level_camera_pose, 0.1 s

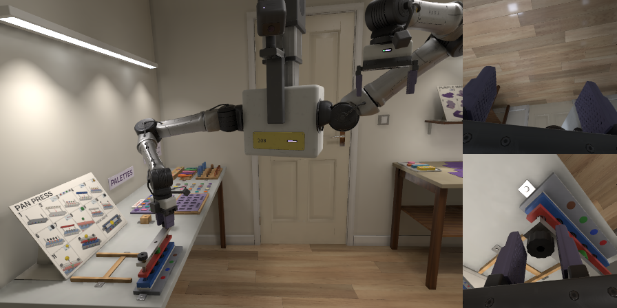R -271 428 904, 0 100 0, 78 0 -62, 37. L 365 -14 631, 0 100 0, -90 0 44, 94. Base. Camera 1333, -1 19 98, 100 5 0
R432607476500600500578500438037 L591496408500600500410500544094 B500500500

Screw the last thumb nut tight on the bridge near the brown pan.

R432607476500600500598500483037
